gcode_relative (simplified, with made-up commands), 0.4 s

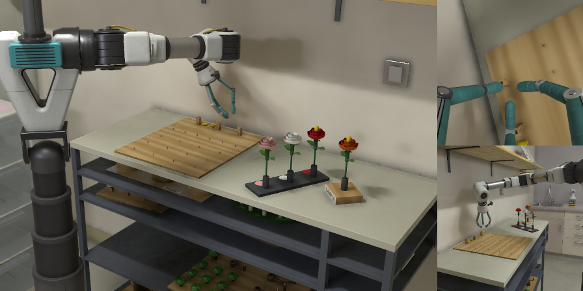R 459 -649 106, -12 -47 -87, 9 87 -48, 25, tips 0 -19 200, 16 9 200, -16 10 200. Base. Camera -1778 -198 927, 91 -17 -39, -18 -98 1

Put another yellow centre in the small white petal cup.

G91 G1 X78.7 Y42.1 Z-24.6 A-5.8 B-1.0 C-8.2 S24.5
